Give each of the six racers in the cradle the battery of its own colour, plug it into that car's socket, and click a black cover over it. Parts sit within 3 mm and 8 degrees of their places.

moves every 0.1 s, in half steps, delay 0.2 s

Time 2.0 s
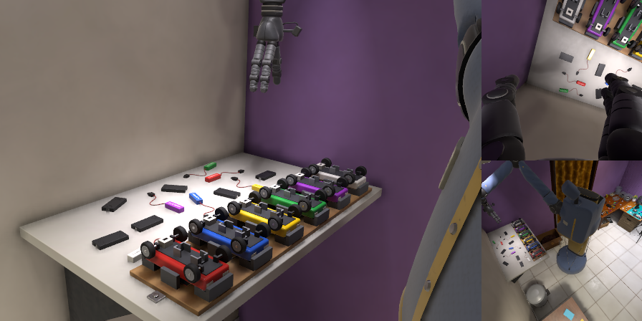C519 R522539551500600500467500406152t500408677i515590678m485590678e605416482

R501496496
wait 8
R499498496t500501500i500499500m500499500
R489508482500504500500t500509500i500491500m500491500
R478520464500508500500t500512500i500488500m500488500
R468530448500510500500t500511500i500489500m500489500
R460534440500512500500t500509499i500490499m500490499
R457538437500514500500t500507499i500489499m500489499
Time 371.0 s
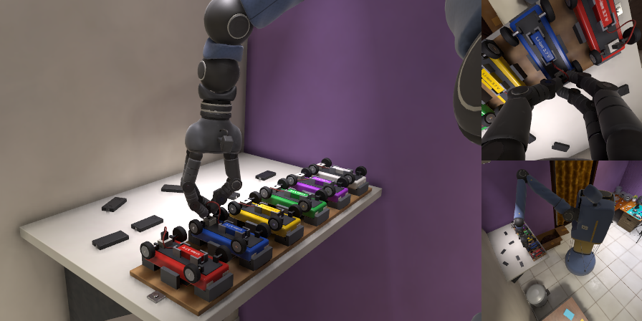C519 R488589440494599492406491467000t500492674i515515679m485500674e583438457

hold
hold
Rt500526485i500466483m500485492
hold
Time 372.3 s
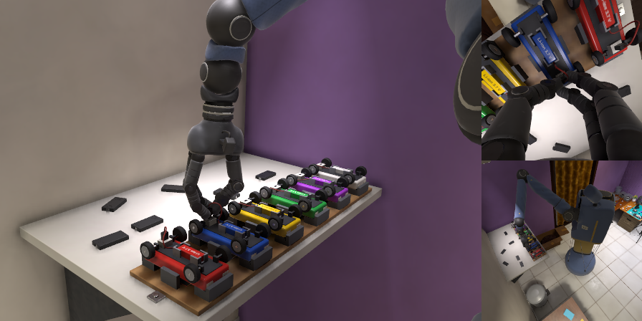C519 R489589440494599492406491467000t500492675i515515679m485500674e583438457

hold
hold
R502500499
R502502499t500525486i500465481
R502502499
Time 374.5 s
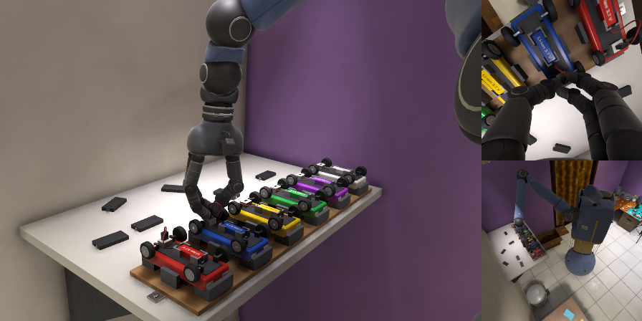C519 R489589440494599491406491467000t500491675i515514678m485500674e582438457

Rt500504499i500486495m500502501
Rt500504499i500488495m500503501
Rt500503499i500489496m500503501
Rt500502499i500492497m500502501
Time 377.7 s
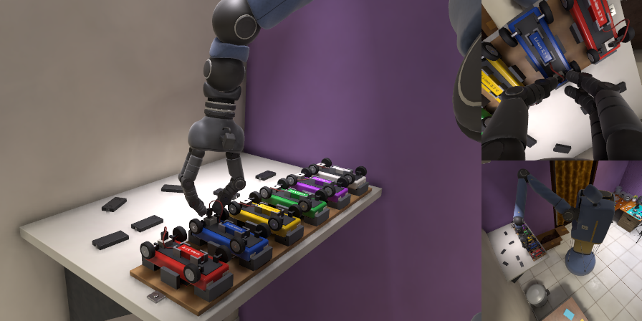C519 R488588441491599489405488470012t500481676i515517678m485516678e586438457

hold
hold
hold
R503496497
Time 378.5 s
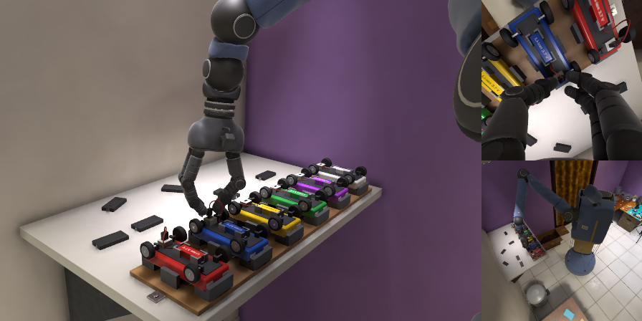C519 R488588440491599489405488470012t500481676i515517678m485516678e586438457

hold
Rt500505500i500494500m500496500
Rt500499500i500501500m500496500
Rt500499500m500496501
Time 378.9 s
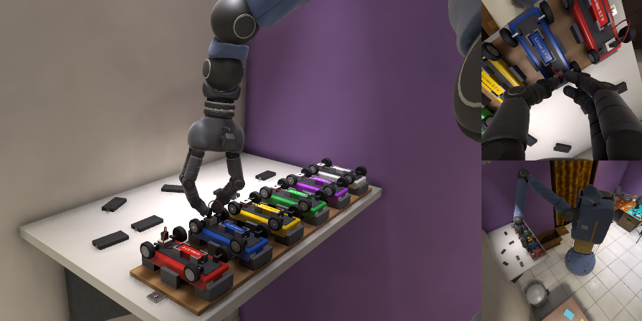C519 R488588441491599489405488470005t500485677i515513679m485512678e586438457

Ri500500499m500496500
Rt500502500i500498500m500500499
Rt500509497i500492498m500496498
Rt500516493i500487495m500491495
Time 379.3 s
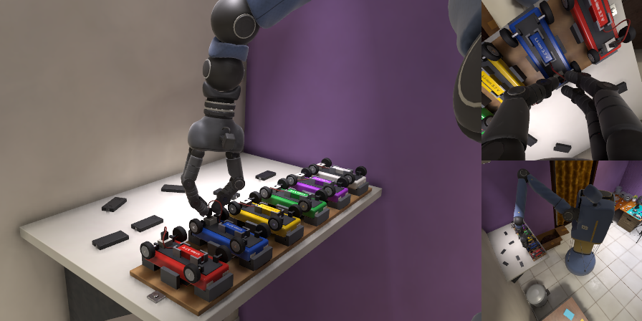C519 R488588441491599489405488470005t500484677i515514678m485509678e586438457

Rt500519491i500484493m500487494
Ri500483493
Rt500515493i500482492
Ri500481492m500495498
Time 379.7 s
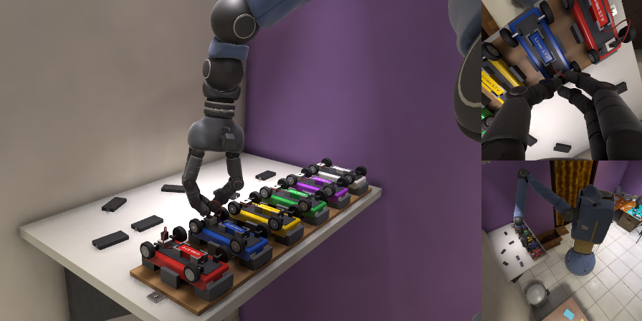C519 R488588440491599489405488470000t500489675i515514678m485501674e586438457

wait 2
R504496499t500523488i500474488m500488494
R506496500t500528484i500470485m500485492
R506496500t500528483i500469484m500484491
R507496498
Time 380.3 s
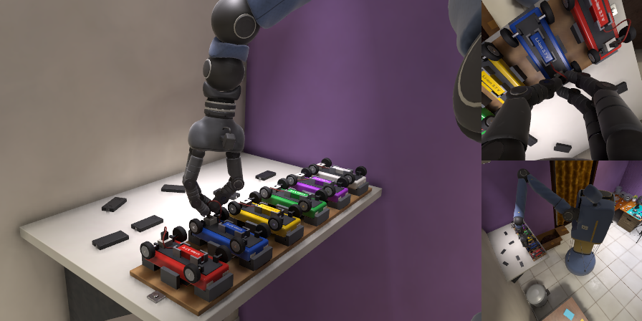C519 R489588441491599489405488470000t500490675i515514678m485499673e587438456

Rt500525486i500470485m500487493
Rt500520490i500474488m500491496
Rt500515493i500478490m500495497
Rt500510496i500482492m500499499
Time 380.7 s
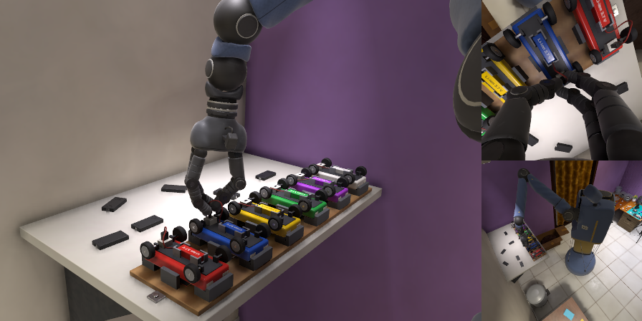C519 R489588441491599489405488470000t500490675i515514678m485499674e587437456

R502498499m500498499
hold
R502500499
R502502499
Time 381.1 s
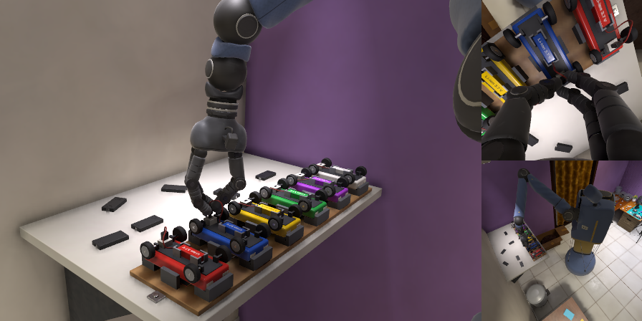C519 R489588441491599489405488470000t500489676i515513678m485501674e587438456

R501502498
Rt500513494i500481492m500496498
Rt500516492i500478490m500493497
Rt500519490i500476488m500491495
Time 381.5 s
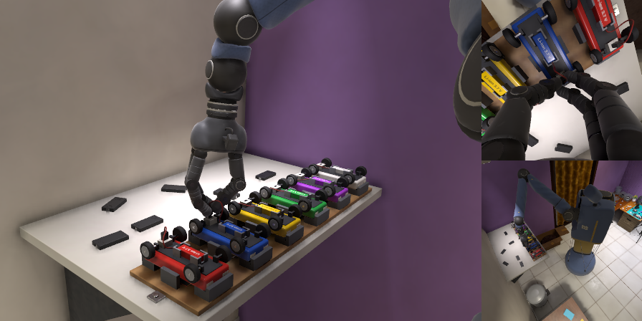C519 R489588441491599489405488470000t500489676i515513678m485500674e587438456

Rt500522488i500473487m500489494
R502500499501502498500t500523488i500474487m500489494
R503498497501514496500t500518491i500477489m500492496
R502498494502530494500t500513495i500481492m500497499
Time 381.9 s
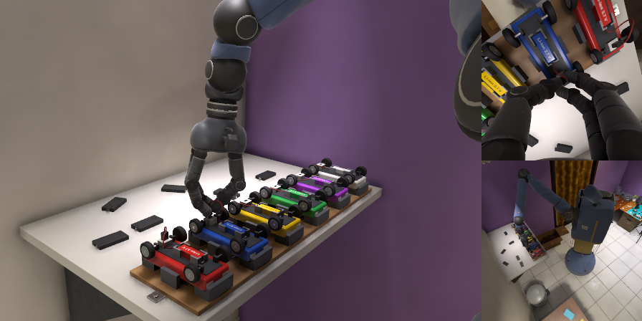C519 R489588441492599489405489472000t500490675i515513678m485499673e587438456

R502498494502538494500t500508497i500484494m500499500
R504498495502536494500t500505498i500487495m500502501e489504503
R504500495501522496500t500505498i500488495m500502501
Rt500504498i500489495m500503501
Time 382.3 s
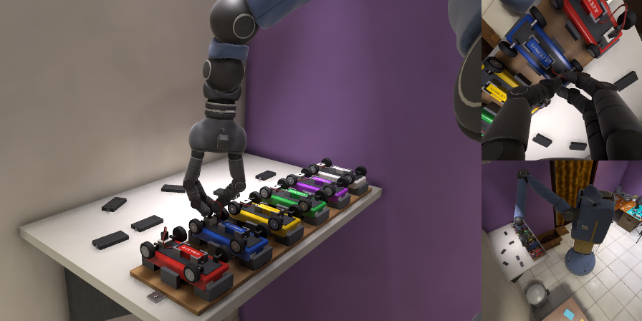C519 R490588440493599492400493496000t500489676i515513678m485501674e585438457

Rt500503499i500490496m500503501
Rt500503499m500504501
Rt500503499i500491497m500503501
R502496499i500492497
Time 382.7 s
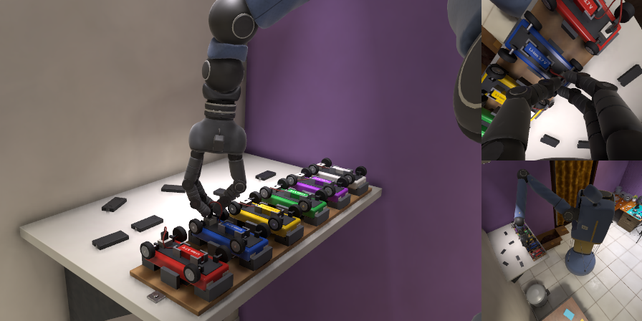C519 R490588440493599492400493497000t500487676i515513678m485503675e585438457

hold
R501498498
hold
hold
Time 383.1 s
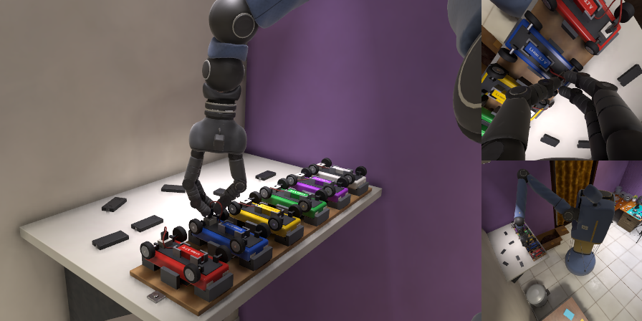C519 R490588440493599492400493497000t500487676i515513678m485505676e585438457

hold
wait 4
Rt500502499i500495498
R501500496t500501500i500499500
Rt500499500i500501500m500501500
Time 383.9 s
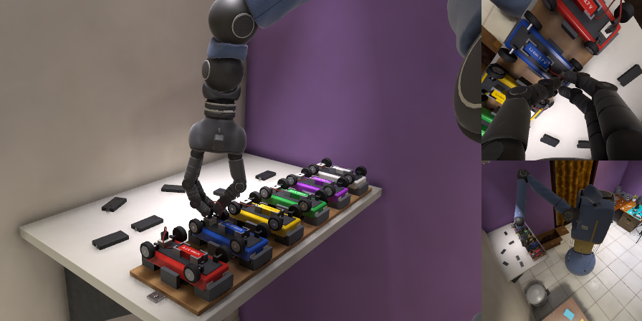C519 R490588440493599492400493497000t500486677i515513678m485505676e585438457

Rt500497500i500503500m500503500
Rt500496500i500504500m500505500
Rt500496500i500504500
Rt500498500i500502500m500507501
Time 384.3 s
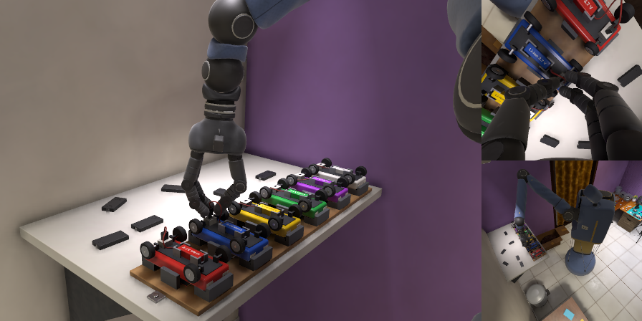C519 R490588440493599492400493497006t500483677i515516678m485508676e585439457

R502496499t500499500m500507502
Rm500506502
Rm500504501
R502496499500498500500t500499500i500501500m500503501
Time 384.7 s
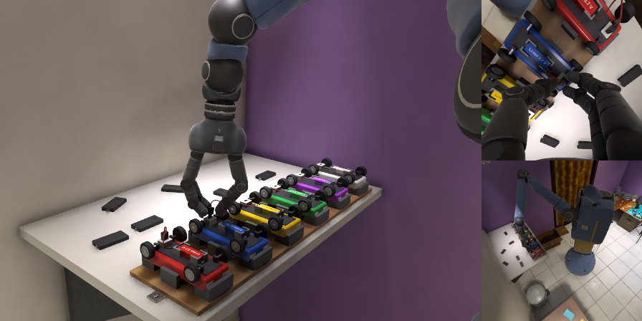C519 R490588440493599492400493497011t500482677i515517678m485514677e585438457

R502496501499486502500m500503500
R501496502498474506500t500499500
R499496502498464508500
R499496504500460506500
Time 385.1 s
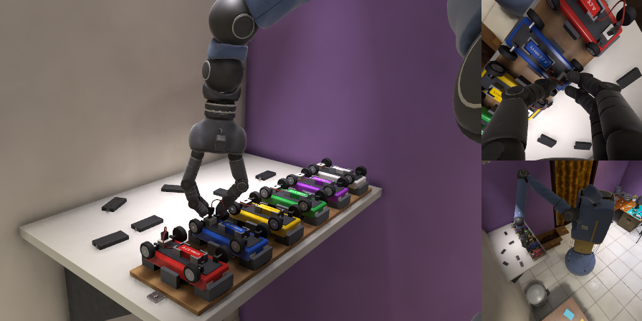C519 R490588441492599490402491484014t500481677i515518678m485518678e586438457

R495496503503464505500
R496496501503472505500
R501496498501484502500
R502496499
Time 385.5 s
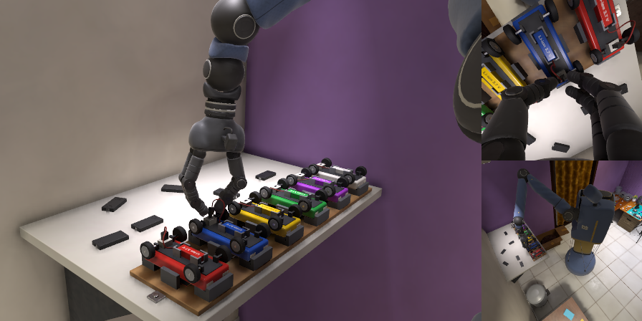C519 R488588441491599489408488462015t500481677i515518678m485518678e586437456

hold
R502498499500500500500
R502498499498500501500e500500500
R504498501486500512500e526498496
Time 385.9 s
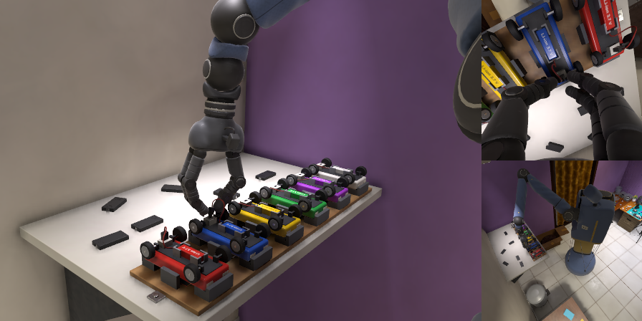C519 R489588441491599489409488460015t500481677i515518678m485518678e585437456

R507498504477500520500
R508496507483500516500
hold
Rt500499500
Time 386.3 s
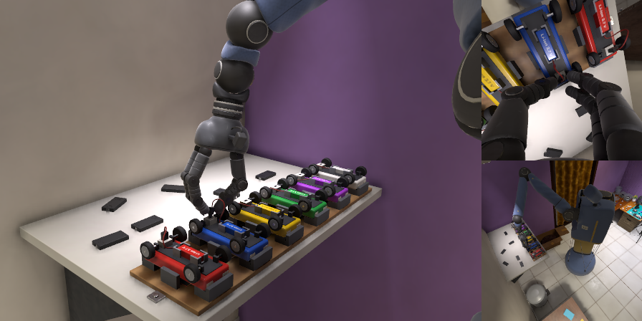C519 R489588442482596478411475462015t500481677i515518678m485518678e593438455

hold
R501498498499500502500
hold
hold
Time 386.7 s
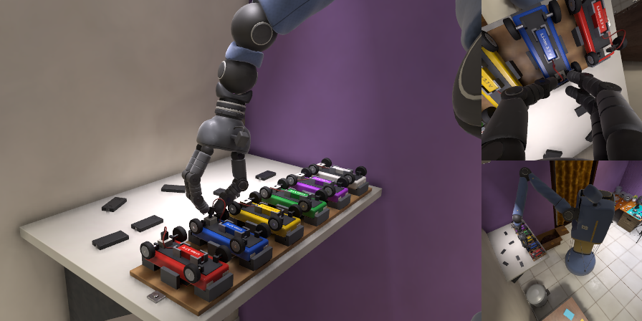C519 R489588442482596477411474462015t500481676i515518678m485518678e594438455

Rt500502500i500496500m500498500
Rt500504500i500495500m500496500
Ri500495500
Rt500504500i500495500m500496500
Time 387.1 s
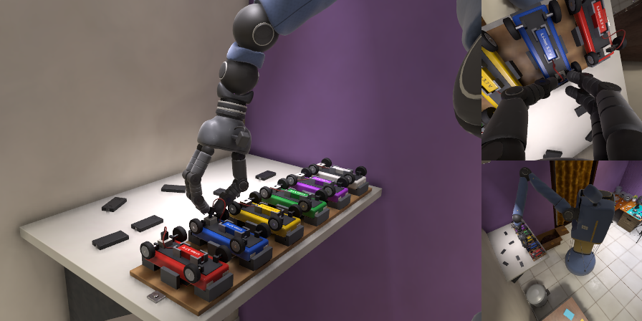C519 R489588442481595477411474462011t500483676i515516678m485517678e594438455

Rt500504500i500495500m500496500
Rt500499500i500499499m500496500
Ri500500499m500496500
Rm500496500
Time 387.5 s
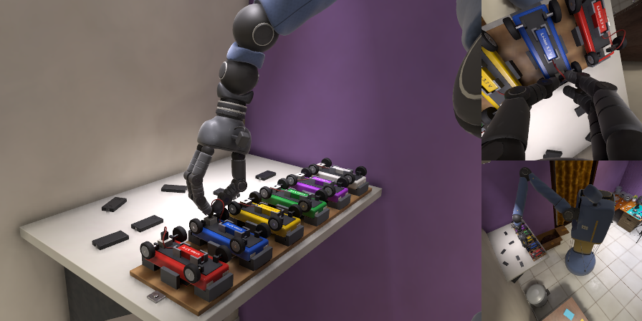C519 R489588442481595477411474462005t500485677i515513679m485512678e594438455

Rm500496500
Rt500506498i500495499m500497499
Rt500513494i500490496m500493496
Rt500519491i500485494m500489494
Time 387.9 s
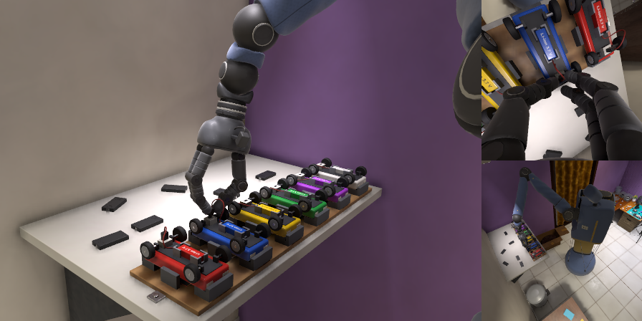C519 R489588442481595477411474462004t500484676i515513678m485508678e594438455

Ri500484493
R502498499t500514494
R504500499t500513495i500482493
hold
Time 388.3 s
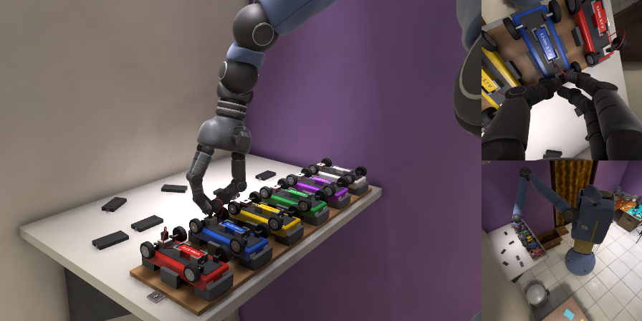C519 R489588442481595477411474462000t500489674i515514678m485502674e594438455

Ri500482492
hold
hold
R502500494506506494500t500517492i500478490m500492496
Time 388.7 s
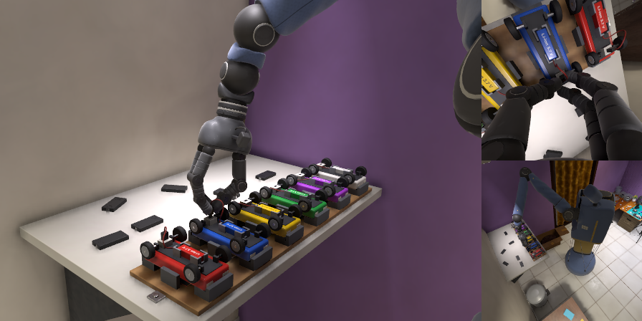C519 R489588442481595477411473462000t500490675i515514678m485502674e594438455

R500500492510512486500t500526485i500471485m500485492
R499500489513514485500i500470484m500484491
R500502492512514487500t500526485i500469484
R502500494509510492500m500485492
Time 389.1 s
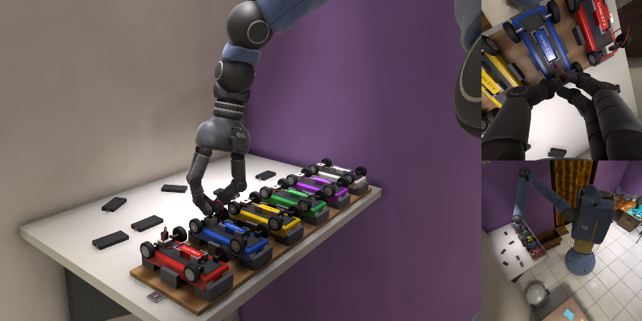C519 R489589441487598483407482467000t500491674i515514678m485500673e589437455

hold
R503502497501500498500
hold
hold
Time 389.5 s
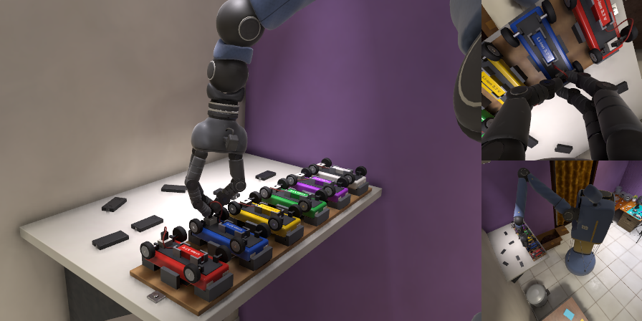C519 R489589441490599487405487470000t500491674i515514678m485499673e586436456

R502502499
R502504501t500525486i500468483
R501506496
R500506494
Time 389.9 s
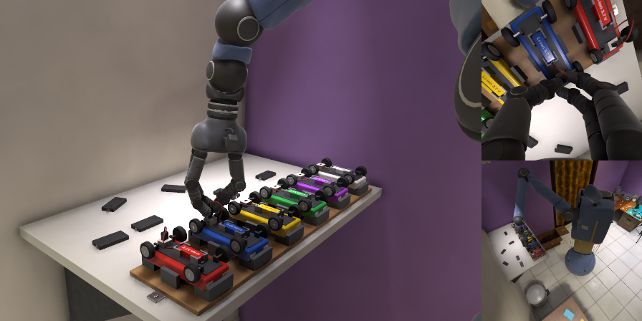C519 R489589441490599487405487470000t500491674i515514678m485499673e586436456

R502506494
R503508497
hold
hold
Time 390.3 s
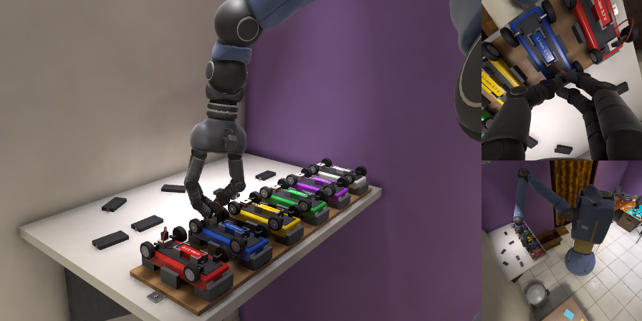C519 R489589441490599487405487470000t500491674i515514678m485499673e586437456

hold
R503508497
R503512497
R501516496502500499500
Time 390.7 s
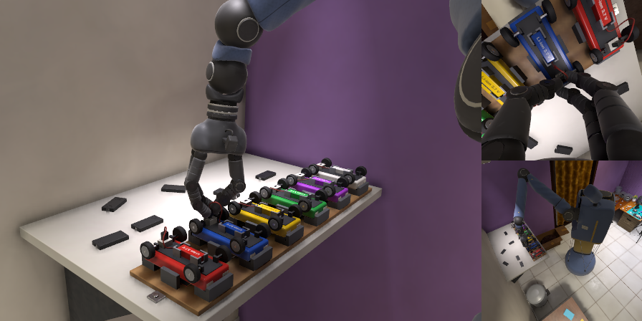C519 R489589441490599487405487470000t500491674i515514678m485499673e586437456

R501518496503500497500
R501518496503500497500t500527484i500471486
R501522496503500497500
hold
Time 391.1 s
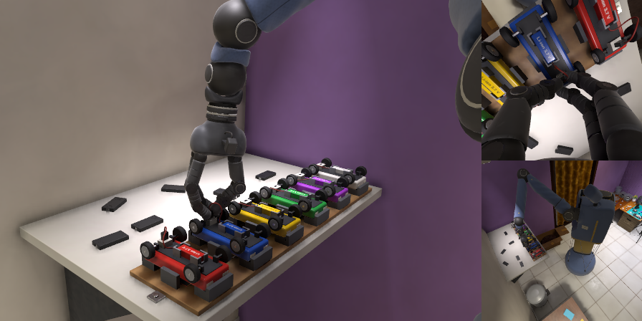C519 R489590441492599489405489470000t500492673i515514678m485499673e584437456

hold
R501516496
R501510496
R501506496
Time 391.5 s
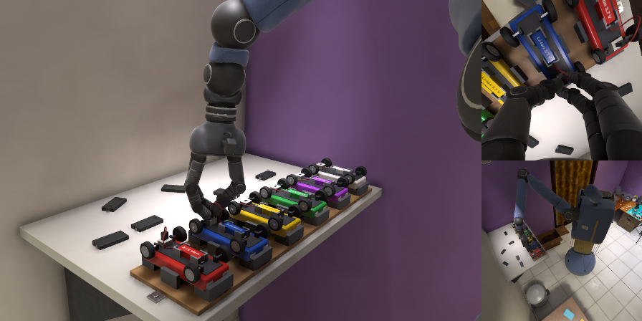C519 R489590441492599489405489470000t500492673i515514678m485499673e584437457

R499502496
R499500496
hold
hold
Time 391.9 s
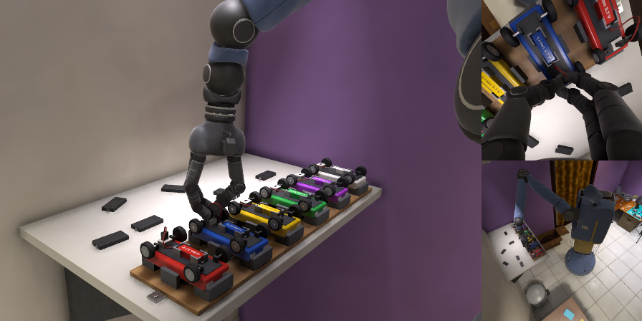C519 R489590441492599490405490470000t500491673i515514678m485499673e583437456

R502496499
hold
hold
R501498496
Rt500517491i500482492m500491495
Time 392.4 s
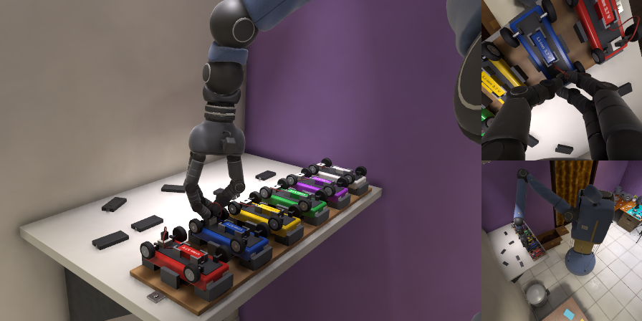C519 R489590441492599490405490470000t500491674i515514678m485499673e584437456

R501500496t500503499i500497499m500498499
R502502499t500499500i500501500m500501500
Rt500497500i500502500m500503500
Rt500496500i500503500m500504500
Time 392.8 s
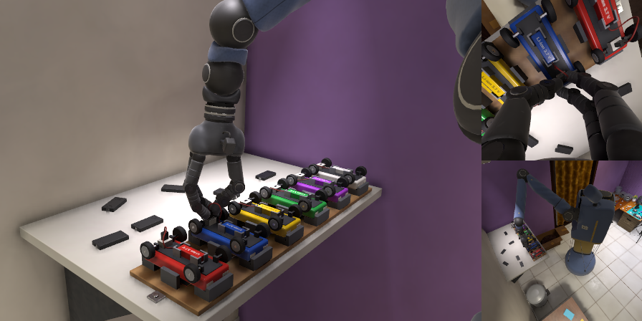C519 R489590441492599490405490470000t500490674i515516679m485501674e583437456

Rt500497500m500504500
Ri500502499
Ri500501500
R503498497i500499500
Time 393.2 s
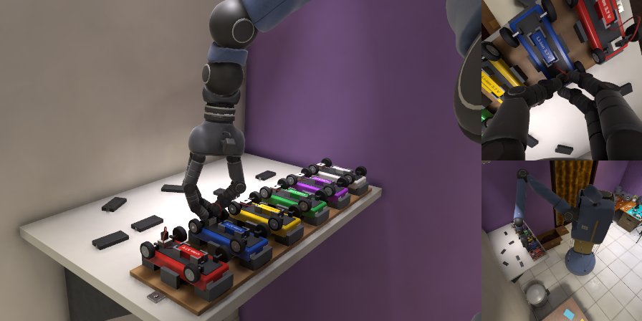C519 R489590441492599490405490470001t500489673i515519678m485505674e583437456

Ri500499500m500499500
R501496498m500499500
R500494500t500498501
R495490503
R487488509m500503501
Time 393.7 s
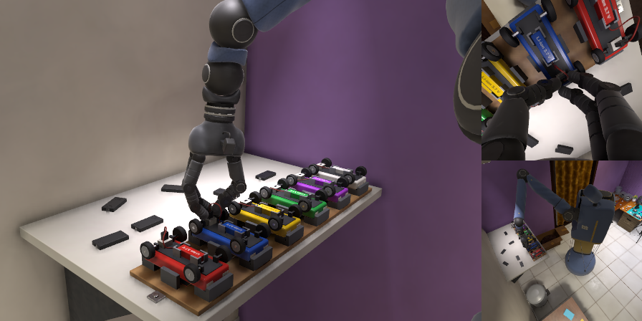C519 R489590441493599490405490470002t500487674i515518678m485504674e583437456

R479486514m500506501
R470484522t500497502m500509503
R468486530502492501500t500496502m500509503
R474498536506476500500t500496502m500507503
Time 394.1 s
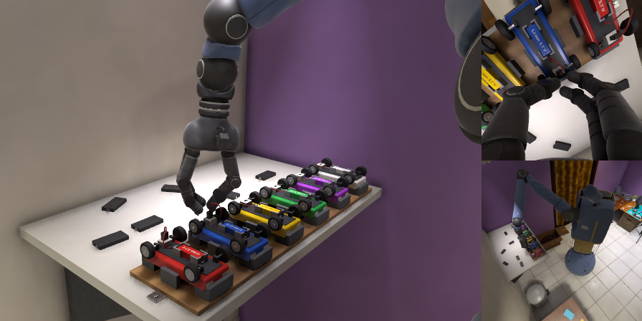C519 R484587444493599490405490470005t500486674i515518678m485509675e581437457

R481512540509460499500t500497501m500505502
R485518543511452499500t500498501
R487520544511452497500e446502500
R487518542511452497500m500501500e444502498
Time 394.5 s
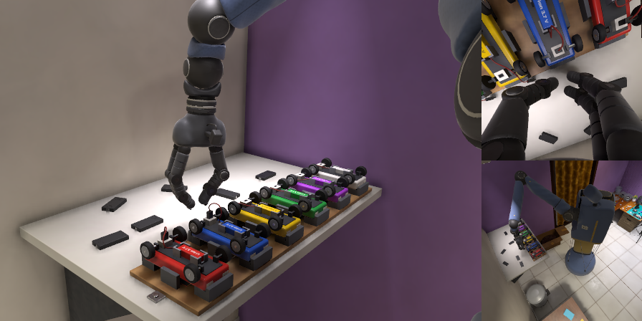C519 R479590453496600493416493447012t500482676i515518678m485516678e573438457

R486516538509456497500m500501500e450504499
R491512529507468498500e462506501
R495506517504480499500
R500500508502490501500
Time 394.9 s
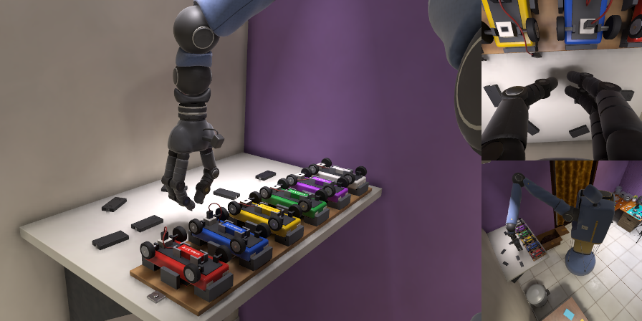C519 R477594462500600499436499423014t500481677i515518678m485517678e563437456

hold
hold
hold
hold
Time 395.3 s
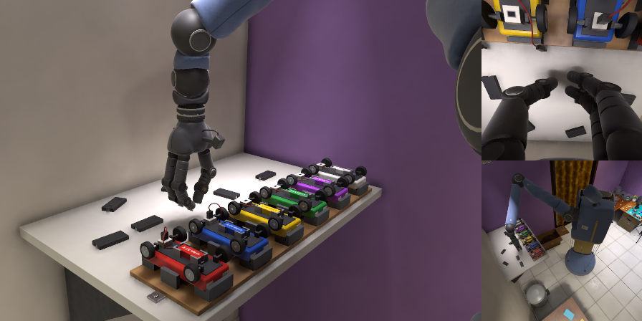C519 R476594463500600499439499421014t500481677i515518678m485517678e562437456

R518500503496500507500t500494500i500505500m500506500
R538504507492500514500
R551506509489500522500e577496500
R555508511489502524500e579494495
R556512509489502522500t500499500e578504499
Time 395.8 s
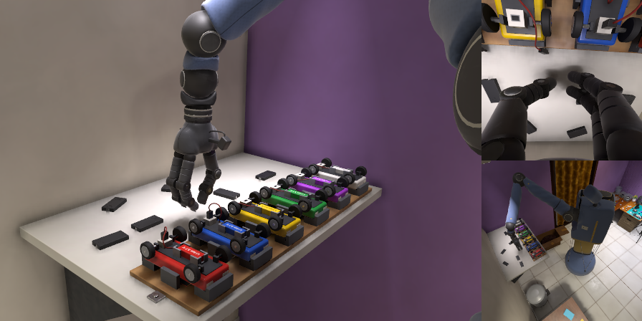C519 R481595464493600495440492421023t500477677i515522678m485522678e574437456

R553520504490500520500e570514503
R541522496492500512500
R528522490496500505500
R515512492
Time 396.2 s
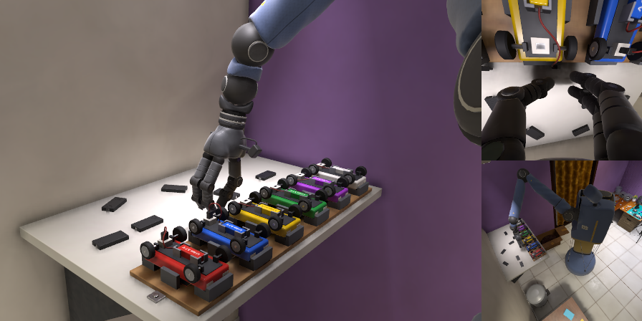C519 R491599465478597488442477422025t500475677i515523678m485523678e587437456

R506502495
hold
hold
R502498501t500505500i500494500m500495500
